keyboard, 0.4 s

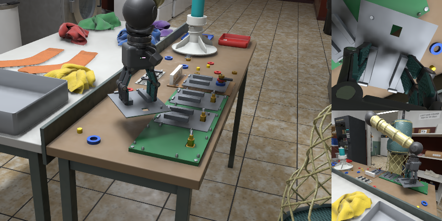R -56 416 983, 0 100 0, -91 0 -42, 70. Camera 515, 2 42 91, 100 -5 0

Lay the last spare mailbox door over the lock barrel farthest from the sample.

> d53 f1 s54 q28 x10
